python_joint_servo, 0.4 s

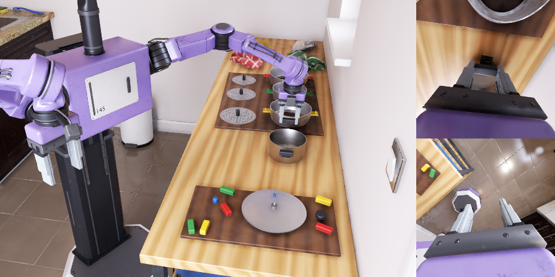R joints 161 51 30 85 85 121 -31, 483 -399 358, 0 0 -100, 8 -100 0, 60. L joints 120 75 51 82 -52 -97 -27, 496 526 104, 0 0 -100, 87 49 0, 47. Torso joints 735. Base. Camera 1181 -736 871, -56 64 -52, 75 66 0
right.servo_j([2.804, 0.882, 0.523, 1.486, 1.492, 2.106, -0.547])
right.gripper.move(0.060)
left.servo_j([2.087, 1.311, 0.889, 1.437, -0.904, -1.689, -0.475])
left.gripper.move(0.047)
torso.move(0.735)
base.move(0.000, 0.000, 0.000)

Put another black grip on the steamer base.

right.servo_j([2.804, 0.880, 0.523, 1.485, 1.492, 2.107, -0.549])
left.servo_j([2.108, 1.306, 0.857, 1.431, -0.901, -1.676, -0.486])
left.gripper.move(0.037)
